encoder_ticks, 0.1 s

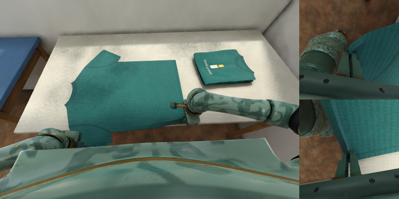R joints 40 48 -79 118 74 -96 9, 297 -199 829, -1 0 -100, 100 0 -1, 6. L joints -9 71 -45 134 54 -81 -5, 176 305 830, 1 -1 -100, 100 0 1, 5. Torso joints 408. Base. Camera 107 -3 1425, 46 -2 -89, -5 -100 0
2506,2598,1148,3392,2894,951,2153,6,1949,2854,1533,3575,2668,1128,1993,5,408,0,0,2048

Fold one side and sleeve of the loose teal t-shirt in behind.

2488,2612,1138,3429,2874,945,2182,7,1913,2870,1522,3594,2620,1148,2017,7,408,0,0,2048
